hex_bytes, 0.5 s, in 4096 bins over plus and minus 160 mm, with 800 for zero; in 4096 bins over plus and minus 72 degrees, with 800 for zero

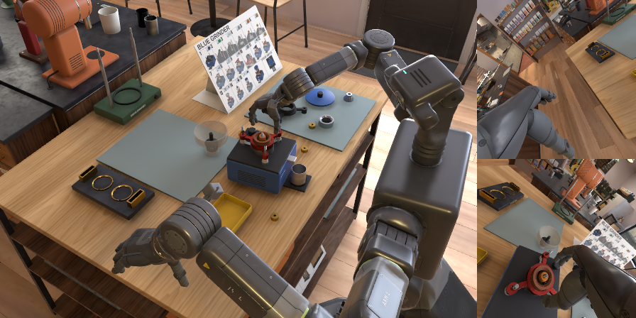R 64 936 1168, 0 100 0, -77 0 63, 70, tips 15 4 124, 24 89 125, 6 89 125, -10 40 66, -22 39 59. L -170 734 496, 0 100 0, 90 0 -44, 96, tips 15 12 123, 21 -106 124, 4 -106 125, -13 -107 122, -28 -104 102. Base. Camera 1142, -2 68 73, 100 2 0

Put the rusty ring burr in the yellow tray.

82D80F80B8028017F6455800800800800800800800800800800800800800800800800800800800800800000800800800800800800800800800800800800800800800800800800
